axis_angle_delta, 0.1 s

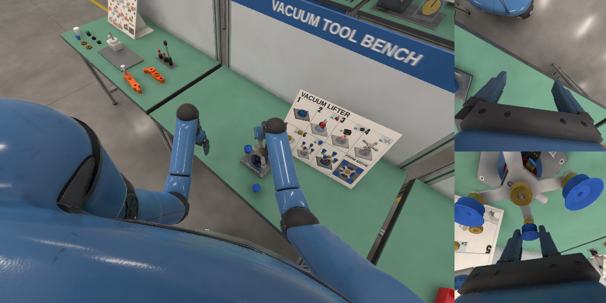R 636 86 132, 45 22 -87, -44 90 0, 36. L 460 336 121, 0 0 -100, 0 100 0, 94. Base. Camera 93 27 851, 47 20 -86, 39 -92 0

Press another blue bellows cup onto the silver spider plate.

right position: 0.1 0.0 -0.1; rotation: 0.50 -0.86 0.01 0.1; gripper: 5.3
left position: 0.0 0.0 0.0
